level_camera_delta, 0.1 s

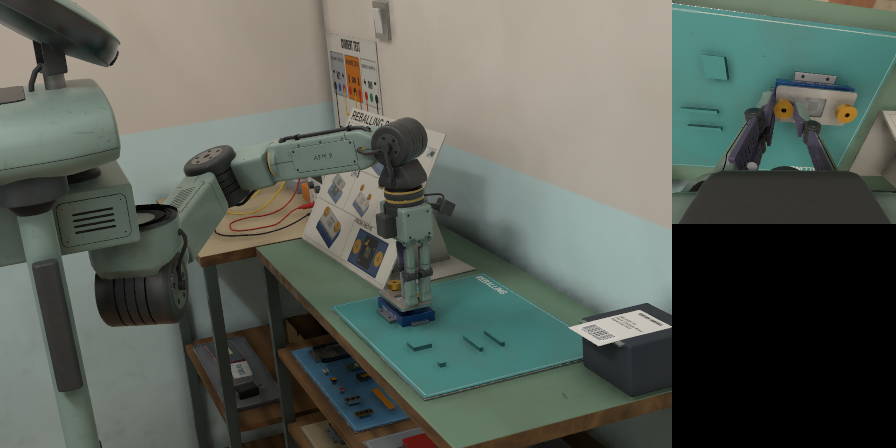R 64 577 1592, 0 100 0, -41 0 91, 24. Camera 638, -3 27 96, 99 11 0

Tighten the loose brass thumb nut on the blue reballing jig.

R500501500500556500510
